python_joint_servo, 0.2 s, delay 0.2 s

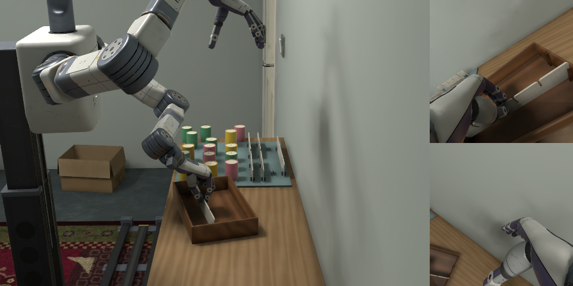R joints 112 52 -67 102 -97 103 -132, 519 -247 549, 0 0 -100, 100 0 0, 96, tips 15 -12 123, 21 106 124, 4 106 125, -13 107 122, -28 104 102. L joints 53 1 -96 98 12 -103 105, 427 -102 60, 9 2 -100, -98 -18 -9, 0, tips 15 -41 125, 23 -54 126, 6 -54 125, -10 -42 56, -22 -41 51. Torso joints 784. Base. Camera 393 -1598 786, 5 94 -34, 100 -6 -2
right.servo_j([1.948, 0.902, -1.165, 1.785, -1.694, 1.793, -2.306])
right.gripper.move(0.096)
right.move_thumb(0.015, -0.012, 0.123)
right.move_index(0.021, 0.106, 0.124)
right.move_middle(0.004, 0.106, 0.125)
right.move_ring(-0.013, 0.107, 0.122)
right.move_little(-0.028, 0.104, 0.102)
left.servo_j([0.923, 0.009, -1.670, 1.705, 0.209, -1.800, 1.832])
left.gripper.move(0.000)
left.move_thumb(0.015, -0.041, 0.125)
left.move_index(0.023, -0.054, 0.126)
left.move_middle(0.006, -0.054, 0.125)
left.move_ring(-0.010, -0.042, 0.056)
left.move_little(-0.022, -0.041, 0.051)
torso.move(0.784)
base.move(0.000, 0.000, 0.000)

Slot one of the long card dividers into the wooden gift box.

left.servo_j([0.908, 0.010, -1.681, 1.683, 0.193, -1.776, 1.837])
left.move_thumb(0.016, -0.054, 0.120)
left.move_index(0.022, -0.047, 0.123)
left.move_middle(0.006, -0.049, 0.123)
left.move_ring(-0.011, -0.042, 0.056)
left.move_little(-0.021, -0.041, 0.052)
